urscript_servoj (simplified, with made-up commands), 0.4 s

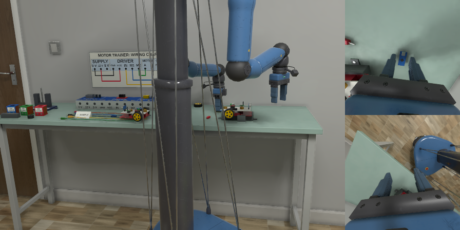R joints 0 -12 118 0 -105 -87, 360 -214 949, 2 0 -100, -100 6 -2, 60. L joints 1 2 82 0 -84 -64, 441 220 827, 0 0 -100, 89 45 0, 37. Torso joints 819. Base. Camera -1018 -1007 1270, 64 72 -24, 74 -67 -3
right: servoj([-0.0021, -0.2122, 2.0625, 0.0026, -1.8301, -1.5122])
right: rq_move(92)
left: servoj([0.0111, 0.0332, 1.4276, -0.0022, -1.4590, -1.1113])
left: rq_move(155)
set_torso([0.819])
set_base([0.000, 0.000, 0.0000])

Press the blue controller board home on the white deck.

left: servoj([0.0108, 0.0391, 1.3978, -0.0022, -1.4351, -1.1112])
left: rq_move(255)
